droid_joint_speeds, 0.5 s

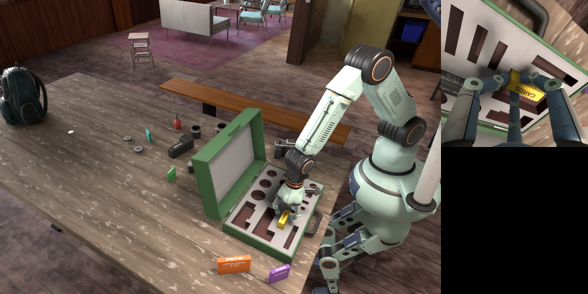R joints -38 31 113 -10 28 -27, 339 287 77, 1 2 -100, 29 96 2, 22, tips 0 -18 145, 16 10 146, -17 10 146. Torso joints 275. Base. Camera 419 1040 921, 18 -78 -60, -97 -24 1

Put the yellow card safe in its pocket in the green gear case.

[0.00, 0.03, 0.00, -0.01, -0.03, 0.01, 0.94, 0.000, -0.019, 0.007, 0.025, 0.012, 0.014, -0.027, 0.011, 0.014, 0.000, 0.000, 0.000, 0.000]
